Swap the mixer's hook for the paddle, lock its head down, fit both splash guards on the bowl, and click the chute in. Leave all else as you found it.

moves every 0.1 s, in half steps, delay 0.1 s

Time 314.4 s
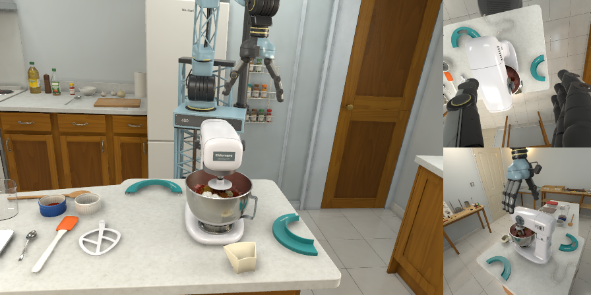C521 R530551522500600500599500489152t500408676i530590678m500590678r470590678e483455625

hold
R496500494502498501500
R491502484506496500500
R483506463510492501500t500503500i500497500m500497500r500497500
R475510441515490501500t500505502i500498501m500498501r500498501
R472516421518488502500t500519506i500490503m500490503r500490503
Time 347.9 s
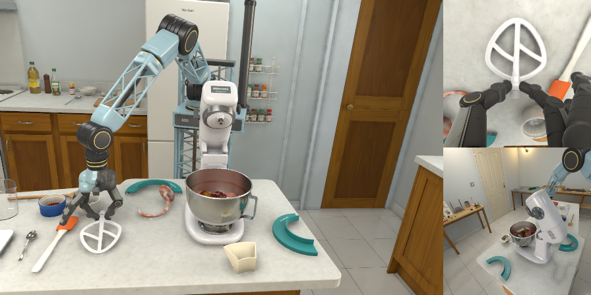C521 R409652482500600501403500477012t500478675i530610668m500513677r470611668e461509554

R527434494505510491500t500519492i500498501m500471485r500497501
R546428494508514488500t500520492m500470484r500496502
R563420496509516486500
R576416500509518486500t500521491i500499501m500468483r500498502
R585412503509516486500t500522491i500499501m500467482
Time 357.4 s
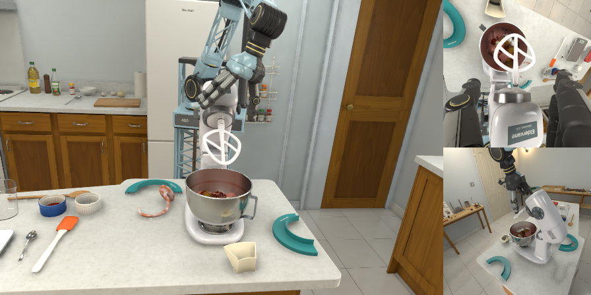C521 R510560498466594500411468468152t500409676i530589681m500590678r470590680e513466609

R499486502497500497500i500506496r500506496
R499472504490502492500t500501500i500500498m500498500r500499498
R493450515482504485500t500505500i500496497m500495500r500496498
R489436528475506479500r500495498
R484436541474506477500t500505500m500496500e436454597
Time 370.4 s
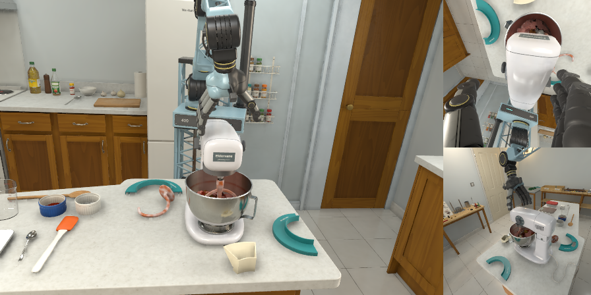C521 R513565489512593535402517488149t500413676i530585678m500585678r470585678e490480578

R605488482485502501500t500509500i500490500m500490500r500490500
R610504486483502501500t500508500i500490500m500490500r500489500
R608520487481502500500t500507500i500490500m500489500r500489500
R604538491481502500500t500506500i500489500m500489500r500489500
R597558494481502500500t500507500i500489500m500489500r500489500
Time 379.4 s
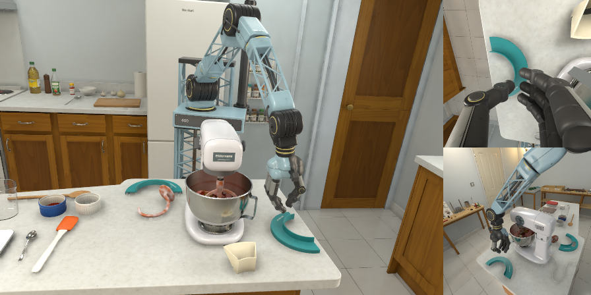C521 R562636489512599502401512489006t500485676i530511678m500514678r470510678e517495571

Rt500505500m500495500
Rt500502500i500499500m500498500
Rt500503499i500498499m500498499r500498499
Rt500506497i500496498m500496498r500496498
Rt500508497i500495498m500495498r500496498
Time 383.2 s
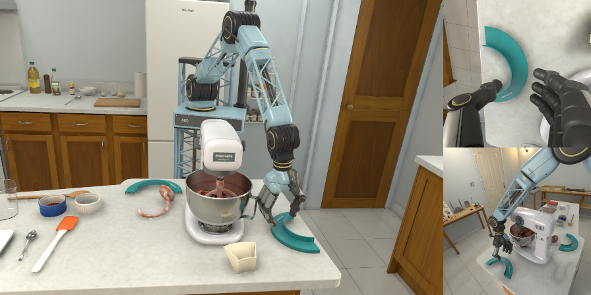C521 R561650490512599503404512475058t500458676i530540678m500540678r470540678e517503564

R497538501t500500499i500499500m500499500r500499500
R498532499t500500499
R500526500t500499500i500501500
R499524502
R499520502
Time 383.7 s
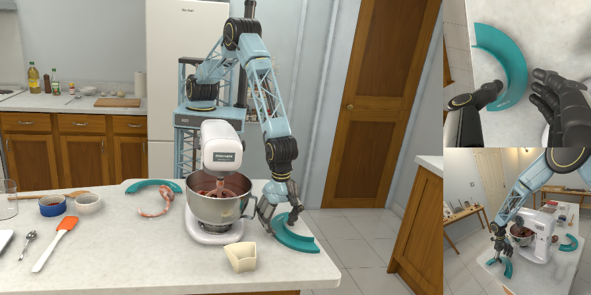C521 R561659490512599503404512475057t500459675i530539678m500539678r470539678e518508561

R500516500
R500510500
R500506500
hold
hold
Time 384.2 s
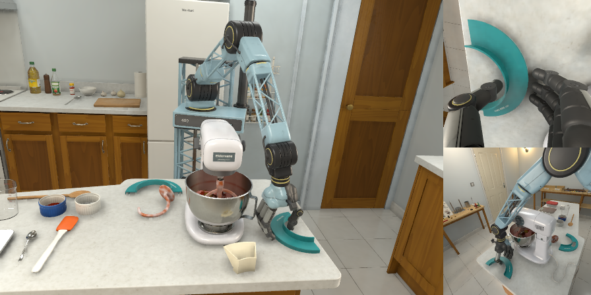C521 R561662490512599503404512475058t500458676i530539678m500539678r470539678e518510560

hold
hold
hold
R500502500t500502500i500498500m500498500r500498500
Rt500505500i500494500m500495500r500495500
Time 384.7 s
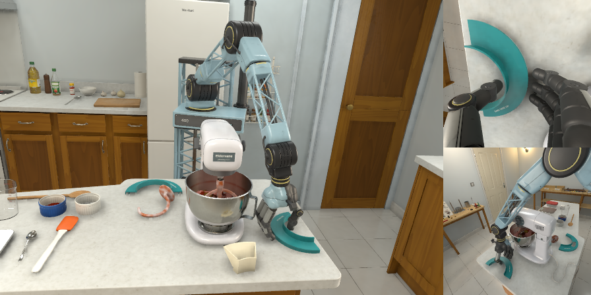C521 R561662490512599503404512475057t500458676i530539678m500539678r470538678e518510560

Rm500495500r500495500
Rt500505500i500494500m500495500r500495500
Rt500505500i500494500m500495500r500495500
Rt500505500i500494500m500495500r500495500
Rt500505500i500494500m500495500r500495500
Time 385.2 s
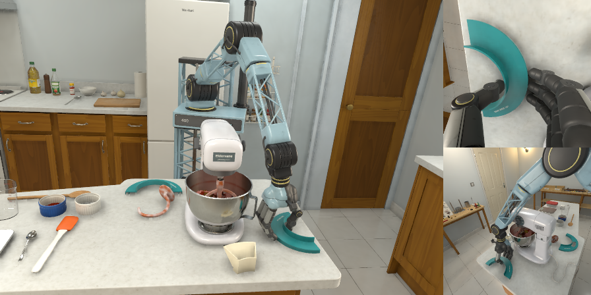C521 R561662490512599503404512475044t500465676i530530678m500532678r470531678e519510560

Rt500499500i500494500m500499500r500495500
R499500502t500499500i500499500r500495500
R499502502t500502499i500499499m500498499r500500499
Rt500507499i500498499m500497499r500500499
R500504500t500510498i500496499m500496499r500499499
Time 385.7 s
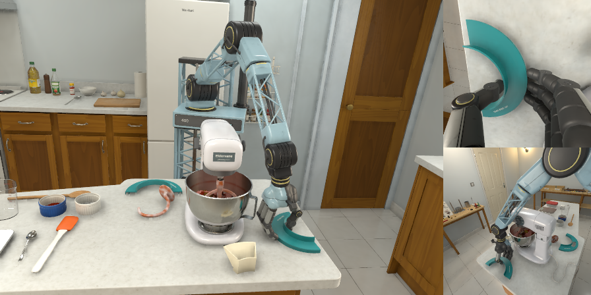C521 R561662490512599503404512475044t500464676i530527678m500531678r470528678e519510560

Rt500510498m500495499r500497500
Ri500495499
Rr500496499
hold
hold
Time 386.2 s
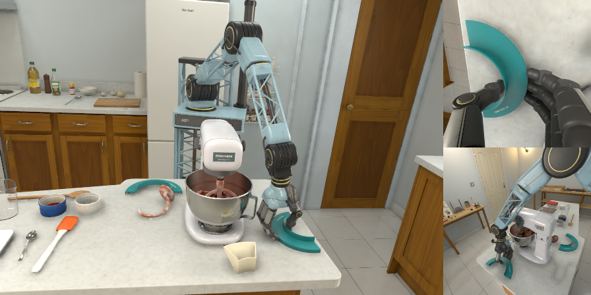C521 R561662490512599503404512475042t500466676i530527678m500531678r470528678e519510560

hold
hold
R500498500
R500494500
R500484500
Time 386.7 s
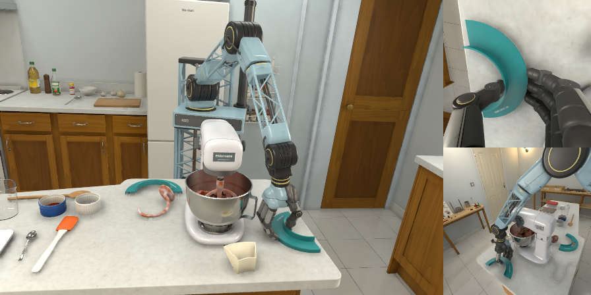C521 R561662490512599503404512475042t500466676i530527678m500531678r470527678e519510560

R498472499
R498460499i500496499m500495499r500497500
R500450500t500505499i500496499r500496500
R501430496
R502412494t500506499
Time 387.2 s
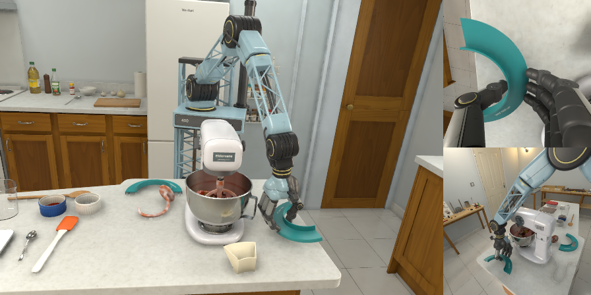C521 R561651489512599503404512475034t500470675i530524678m500528678r470525678e517503565

R502390488i500495499m500496500
R500378487r500496499
R492372487
R485372487
R475374485
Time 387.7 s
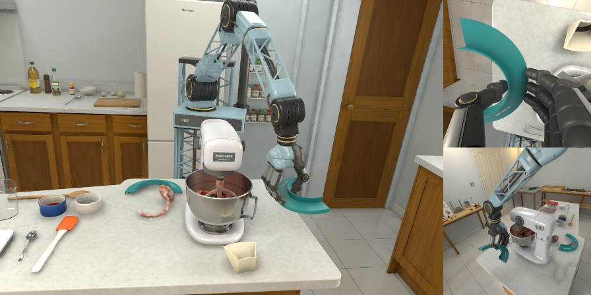C521 R560619486512599503404512475033t500471675i530524678m500527678r470525678e513489575

R467376485
R454378487
R445380488
R434386489501500498500
R425394490501502496500
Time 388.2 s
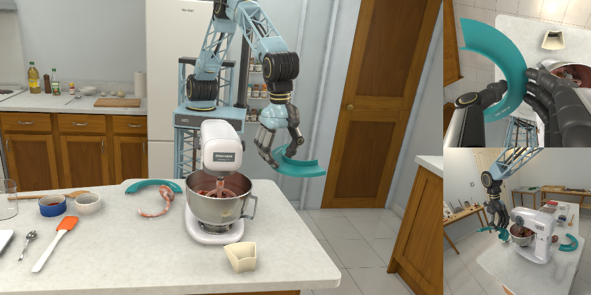C521 R548587483512599502404512475033t500471675i530524678m500527678r470525678e504478584

R415404490501502496500
R408412492502502494500
R401422492502504494500
R392432494502504494500
R386444495503504492500
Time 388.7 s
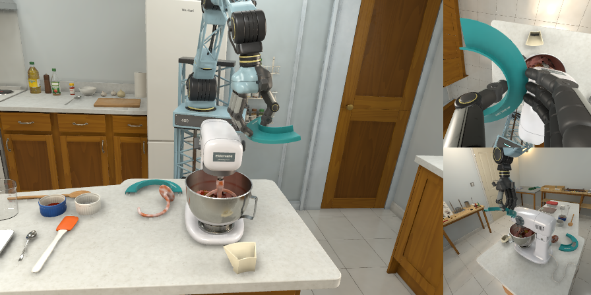C521 R523565481517598503404517478033t500471675i530524678m500527678r470525678e491472590

R381456496503504492500
R377470497502506494500
R374484498502506494500
R374500500503504492500
R375516501503504492500
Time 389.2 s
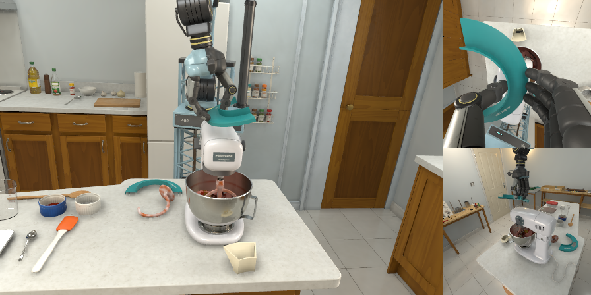C521 R491558480524597503405524482033t500471675i530524678m500527678r470525678e478470592

R379538504503504492500
R389554505503506492500
R399572506502506494500
R413586507502504494500e451522477
R432602507501504496500
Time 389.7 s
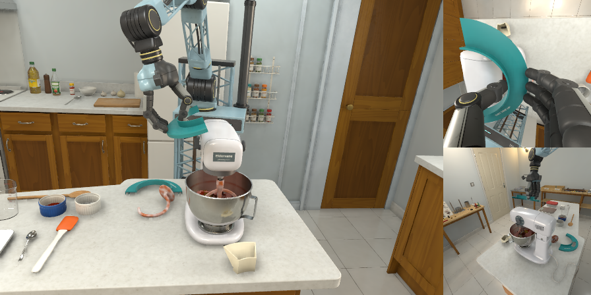C521 R463574481530595504406531487033t500471675i530524678m500527678r470525678e465474586

R447612508501504496500
R468618508
R482620509
R495616509
R501606509
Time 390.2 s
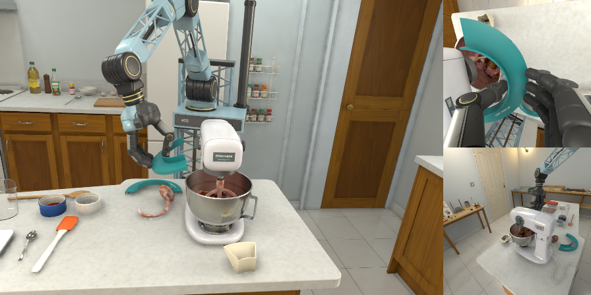C521 R455605483533594505406533489033t500471675i530524678m500527678r470525678e459482577

R504578506
R503548505
R501520503m500495498r500495498
hold
R500500500
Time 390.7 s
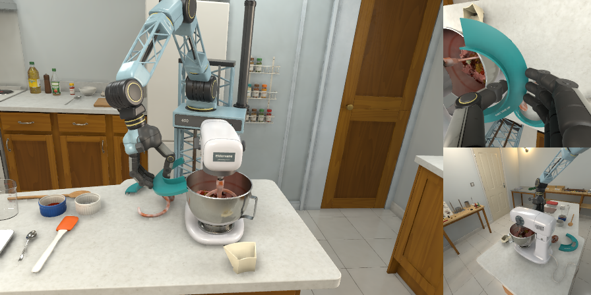C521 R455617484532595504406532489033t500470675i530524678m500527678r470525678e458486574

hold
hold
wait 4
R512498502499500502500
R528498505498502506500
R546496507499502510500
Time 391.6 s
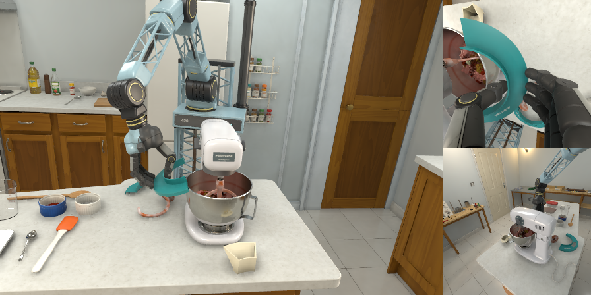C521 R458617484530595504405531489034t500470675i530524678m500527678r470525678e460485574

R556496508497502514500
R558498509497502514500
R556496510498502512500
R546496507499502508500
R539498504
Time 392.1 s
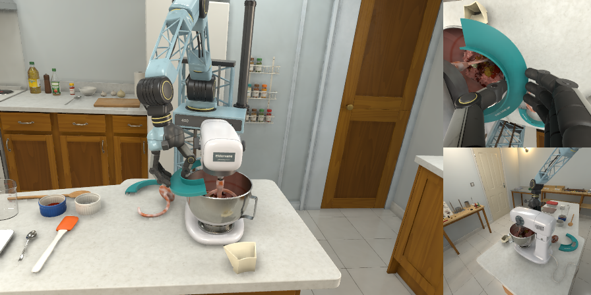C521 R472616486520598501403520490034t500470675i530524678m500527678r470525678e472480578

R530502504
R522502503501500498500
R512504502
R508504501
R506502500500500500500
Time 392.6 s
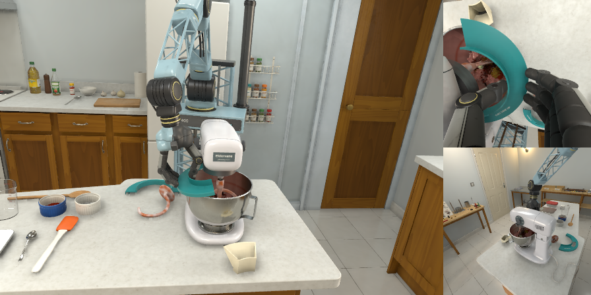C521 R476617487521598501403521491033t500471675i530524678m500527678r470525678e473480578

R506502502
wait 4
Rt500503499i500497499m500497499r500497499
R504500501t500501500i500499500m500499500r500499500
Rt500499500i500501500m500501500r500501500
hold
Rt500498500i500501500m500501500r500501500
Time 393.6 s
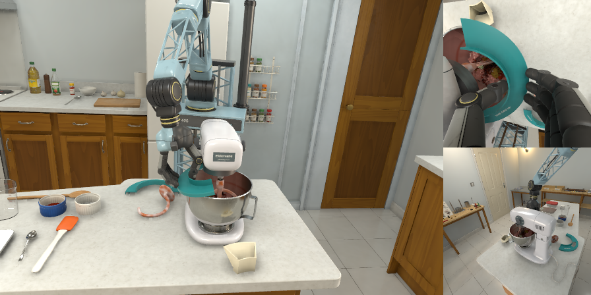C521 R476617487522598501403522491034t500471676i530525678m500529678r470527678e473480578

R504500501500500500500t500497500i500501500m500501500r500501500
R502498501501498490500t500493500i500504500m500504500r500504500
R498496499503496478500t500488500i500511500m500508500r500509500
R492494499503496465500t500484500i500512500m500509500r500510500
R486494497504498457500t500485500m500506500
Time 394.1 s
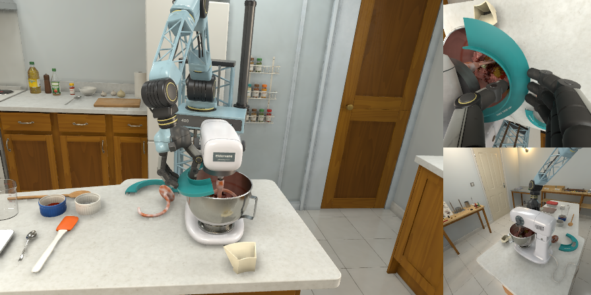C521 R476616487532595504406532490047t500464676i530532679m500534678r470533678e465482576

R482500498504498455500t500495500
R482502496505498453500t500501500
R482506498505498453500t500504500r500501500
R480510497505500453500
R482518498505500453500
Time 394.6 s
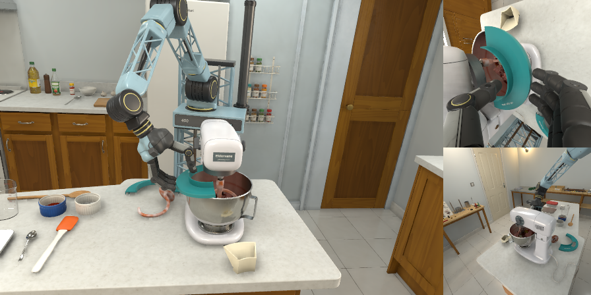C521 R473616486566575508426566490057t500458676i530539679m500539678r470538678e443495570

R487522500504500455500
R500518500504500468500
R512508502502502482500
R516492503501502492500
R509482503
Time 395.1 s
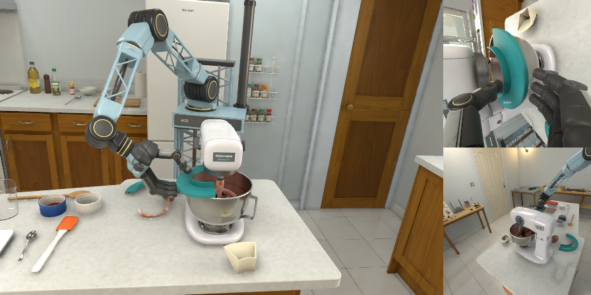C521 R473619486584554510447584493056t500459676i530539679m500539678r470538678e432505566

R504476501
R504476501
R512482502
R518494502
R520502503
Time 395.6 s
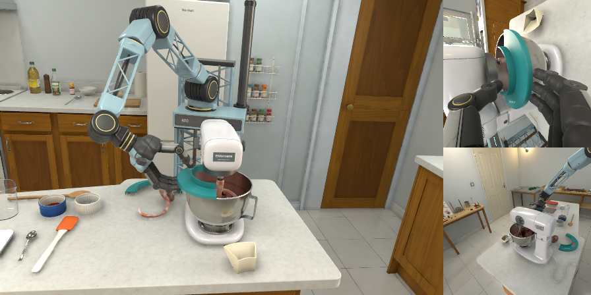C521 R475614487584553510447585494056t500459676i530539679m500539678r470538678e434502567

R516504501
R506508502
R496512501
R484508499
R476498496
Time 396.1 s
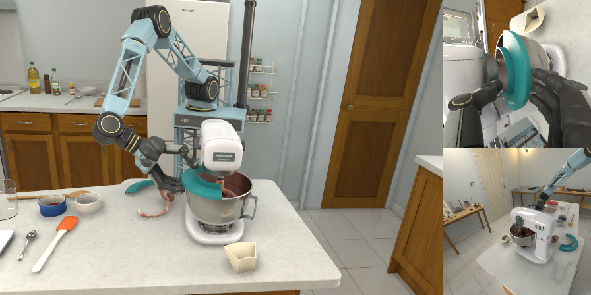C521 R477616487584553510447585494056t500459676i530539679m500539678r470538678e434503567

R478484497
R488476498
R500478500
R506484502
R510494501
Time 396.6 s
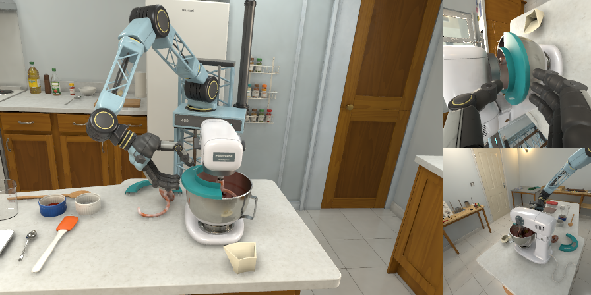C521 R474612487584553510447585494056t500459676i530539679m500539678r470538678e433501568

R512498502
R514500503
R512500502
hold
hold
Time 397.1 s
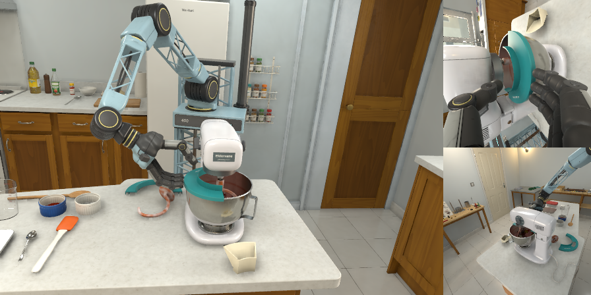C521 R477611487584553510447585494056t500459676i530539679m500539678r470538678e434501568

R500500500
hold
hold
hold
hold
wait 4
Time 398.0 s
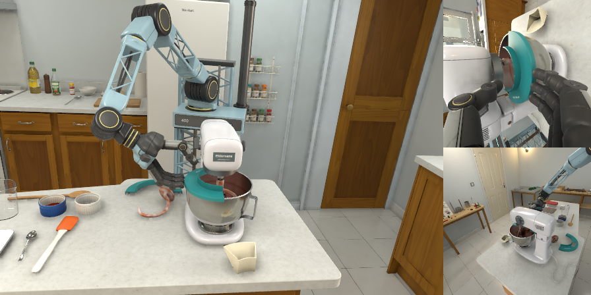C521 R477611487584553510447585494056t500459676i530539679m500539678r470538678e434501568

hold
hold
hold
hold
hold
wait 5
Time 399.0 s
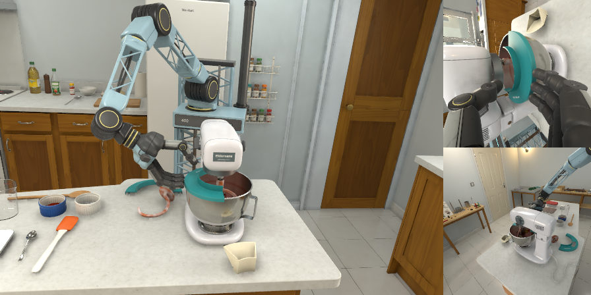C521 R477611487584553510447585494056t500459676i530539679m500539678r470538678e434501568

hold
R494498500
R484498499
R468494496
R451490494
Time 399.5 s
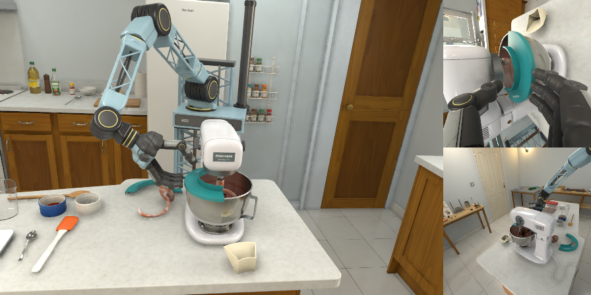C521 R475611487584553510447585494056t500459676i530539679m500539678r470538678e433501568

R437484498502500501500
R432480507505502504500t500499500i500502500m500502500r500502500
R441482533511510512500t500495500i500505500m500505500r500505500
R450488561518520521500
R460494588526530530500e518416571
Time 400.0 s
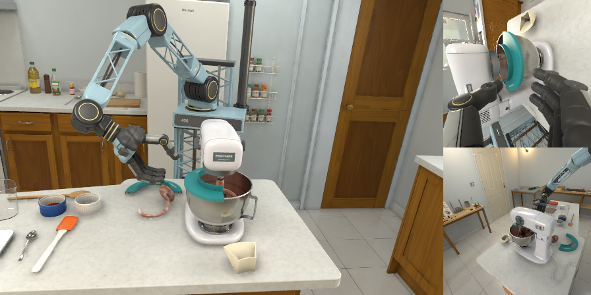C521 R459607490581557509442582501061t500457676i530542679m500541678r470541678e431495574

R464502602532536536500t500498500e532408580
R463510606533542541500e552410578
R461516603530546542500
R460522601528548541500
R459530598527550541500
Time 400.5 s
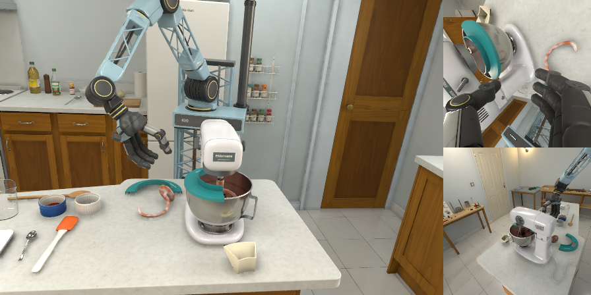C521 R448610516560580500429554545066t500454676i530544679m500543678r470543678e443474594

R461542599523554539500
R464550600519556538500
R470558602516554535500
R477566602512552534500
R485574601508550532500
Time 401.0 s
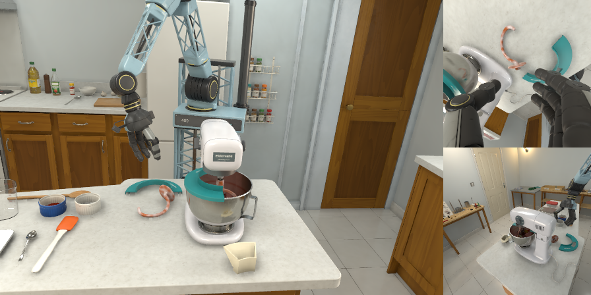C521 R438623542531595493450523583066t500454676i530544679m500543678r470543678e456464606

R494576601505548529500
R498574594504544527500
R501568585501538522500
R504552563501526517500
R502534543501516511500
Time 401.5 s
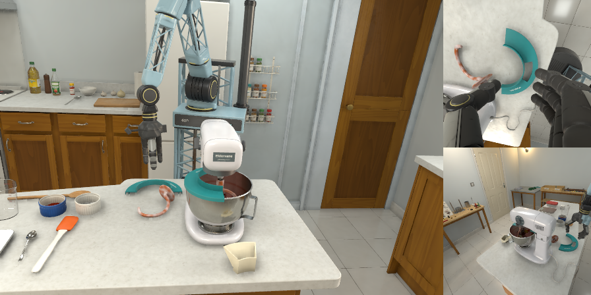C521 R436642566505599488482513598066t500454676i530544679m500543678r470543678e455464606

R502518520
hold
R500500500502500501500
hold
hold
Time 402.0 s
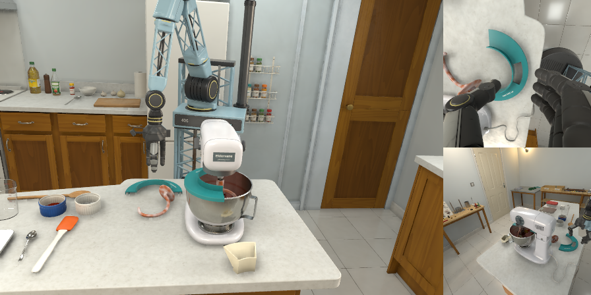C521 R436645570501599488487512598066t500454676i530544679m500543678r470543678e454465605

hold
hold
hold
R500508500t500502500i500498500m500498500r500498500
R500518500t500501500i500499500m500499500r500499500
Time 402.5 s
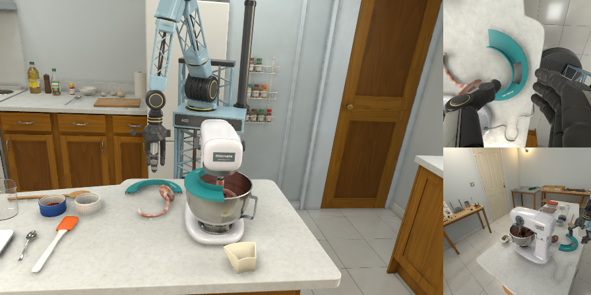C521 R436645570501599488486512598066t500454676i530544679m500543678r470543678e453465605

R500530500t500503500i500498500m500498500r500498500
R501540503t500501500
R501542503m500499500r500499500
R501540503t500504500i500497500m500498500r500498500
R502534501t500501500i500498500
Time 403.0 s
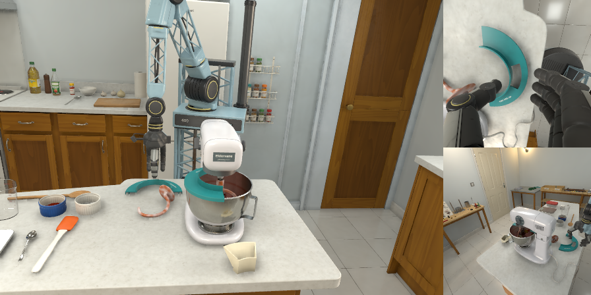C521 R436654570501599489487511598062t500456676i530542679m500542678r470541678e437473600

R500530500t500501500r500499500
R498526499t500504499i500497499m500497499r500497499
R500522500t500501500i500498500m500499500r500499500
R500516500t500504500i500497500m500498500r500498500
R500512500t500500501i500501500m500500501r500500501
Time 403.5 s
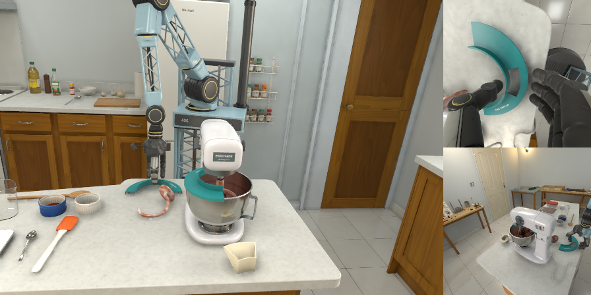C521 R436661570501599488487512598057t500459675i530539678m500539678r470539678e425479598

Rt500499500i500501500
hold
Rt500499500
hold
Rm500500499
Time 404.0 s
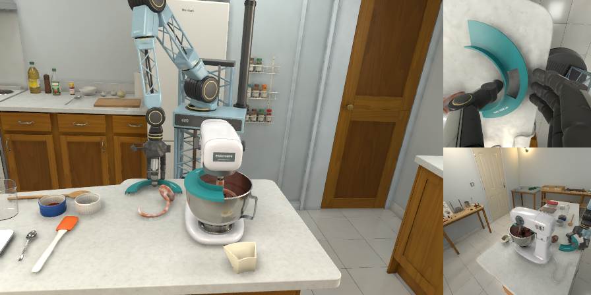C521 R436662570501599488487512598057t500459676i530539678m500539679r470539679e424480598

hold
R500502500t500502500i500498500m500497500r500497500
Rt500505500i500495500m500495500r500494500
Ri500495500
Rt500505500i500495500m500495500r500494500
Rt500505500i500495500m500495500r500494500
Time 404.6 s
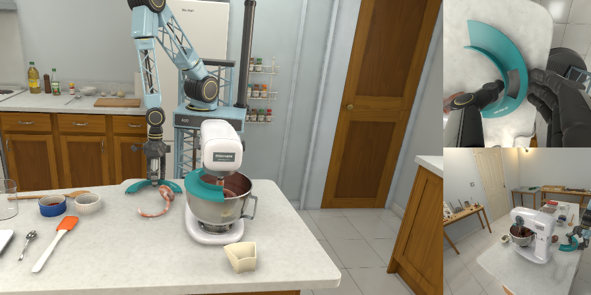C521 R436663570501599488487512598048t500463676i530534678m500534678r470533678e423480598

Rt500505500i500495500m500495500r500494500
Rt500501500i500495500m500499500r500494500
Ri500495500r500494500
Rt500499500i500495500r500499500
R500502500i500499500
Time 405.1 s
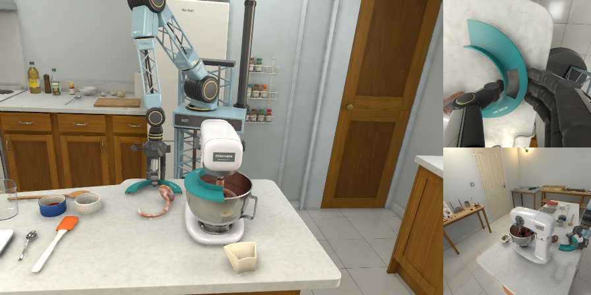C521 R436663570501599488487512598045t500464676i530528678m500532678r470527679e423480598

Rt500505499i500499499m500498499r500497499
R501502498t500508498i500498499m500496499r500495498
Rt500510498i500497499m500495499r500494498
R500502500
Ri500496499
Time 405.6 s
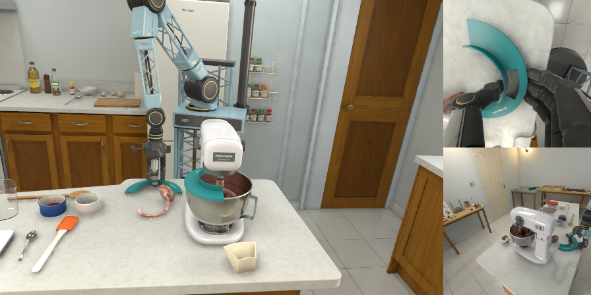C521 R436663570501599488487512598043t500465676i530528678m500531678r470526678e423481598

R500502500
hold
hold
R500498500
R500494500
R500482500
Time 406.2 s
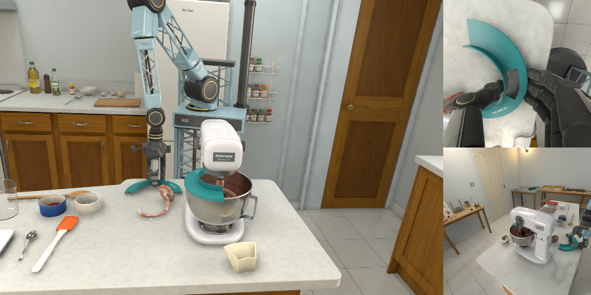C521 R436663570501599488487512598043t500465676i530527678m500531678r470526678e424480598

R500470500
R498458499500498500500
R492452497500496500500
R482450492499490502500
R472452489499486502500e575466515
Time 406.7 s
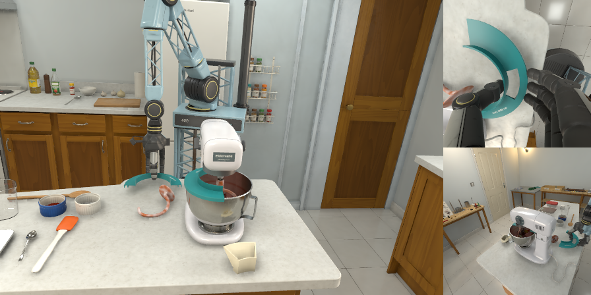C521 R434652569501599488483512598042t500465676i530527678m500531678r470526678e441470602

R465452486501482503500e561470518
R449440481501474504500
R433424473501462509500
R425408465501452511500
R429400459503442511500
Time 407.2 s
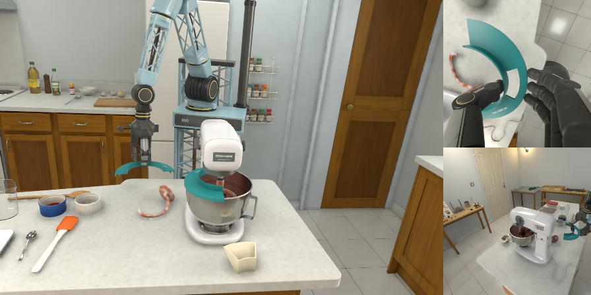C521 R420634563500599488455510589042t500465676i530527678m500531678r470527678e455462611

R440392459504436514500
R453386457504428514500
R473384453504424514500
R491384451506422515500
R514388452506420515500
